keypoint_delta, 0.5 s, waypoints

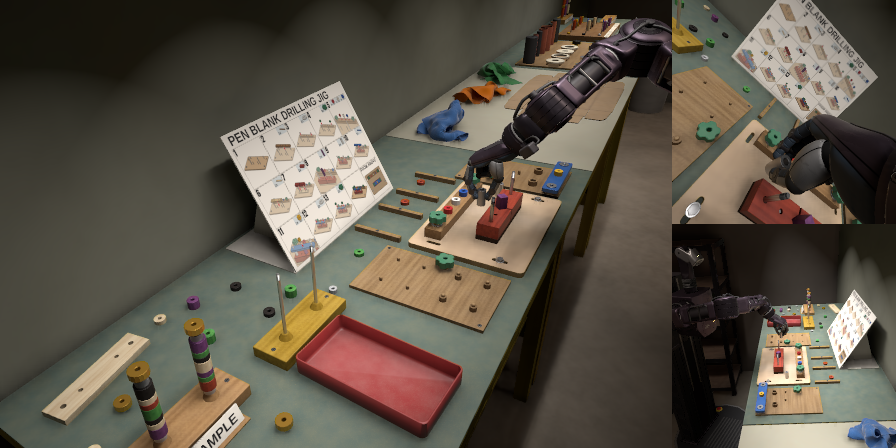R 264 472 899, 0 100 -1, -84 0 54, 9, tips 13 28 104, 20 50 105, 5 51 105, -8 33 49, -18 33 44. Base. Camera 588, -2 51 86, 100 5 0

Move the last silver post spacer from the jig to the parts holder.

R469580477492500506508500496t501510497i499495498m500493497r500501499l500500500 B500500500
